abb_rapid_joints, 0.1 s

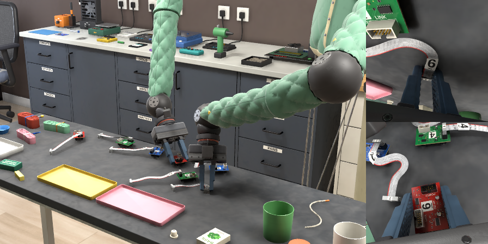R joints 92 6 -146 85 -153 -25 47, 696 139 820, -21 71 -67, 96 28 -1, 39. L joints 65 50 -103 109 42 -94 -33, 647 347 817, 13 54 -83, -97 24 0, 16. Torso joints 838. Camera 942 1724 1521, -15 -93 -34, -99 16 0
T_ROB_R: MoveAbsJ [91.6,6.2,-145.7,85.1,-153.3,-25.2,47.4], vmax, fine, tool0;
T_ROB_R: g_MoveTo 39.0;
T_ROB_L: MoveAbsJ [64.5,49.9,-103.3,109.1,41.7,-93.7,-32.7], vmax, fine, tool0;
T_ROB_L: g_MoveTo 15.9;
Set_torso [837.5];

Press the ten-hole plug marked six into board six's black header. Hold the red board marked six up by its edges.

T_ROB_R: MoveAbsJ [93.9,7.1,-145.1,87.8,-153.7,-24.0,49.0], vmax, fine, tool0;
T_ROB_R: g_MoveTo 29.1;
T_ROB_L: MoveAbsJ [66.5,50.5,-102.8,110.3,43.3,-95.0,-33.5], vmax, fine, tool0;
T_ROB_L: g_MoveTo 0.0;
Set_torso [834.8];
